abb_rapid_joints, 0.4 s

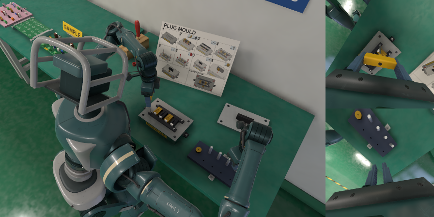R joints 130 76 -108 105 -75 109 -46, 382 -401 181, -1 0 -100, 97 -24 -1, 16. L joints 106 28 -78 122 -69 97 -128, 307 56 160, 2 -3 -100, 71 71 -1, 75. Torso joints 260. Base. Camera -48 -517 944, 37 49 -79, 82 -57 2
T_ROB_R: MoveAbsJ [130.1,75.6,-107.7,104.6,-75.0,108.5,-46.1], vmax, fine, tool0;
T_ROB_R: g_MoveTo 15.9;
T_ROB_L: MoveAbsJ [105.7,28.0,-77.8,122.2,-69.1,97.2,-127.7], vmax, fine, tool0;
T_ROB_L: g_MoveTo 75.5;
Set_torso [259.7];
Set_base [0.0,0.0,0.0];

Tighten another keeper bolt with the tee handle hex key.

T_ROB_R: MoveAbsJ [130.1,75.6,-107.7,104.5,-74.9,108.6,-46.2], vmax, fine, tool0;
T_ROB_L: MoveAbsJ [111.2,28.8,-82.0,121.6,-66.3,94.1,-90.5], vmax, fine, tool0;
T_ROB_L: g_MoveTo 65.8;
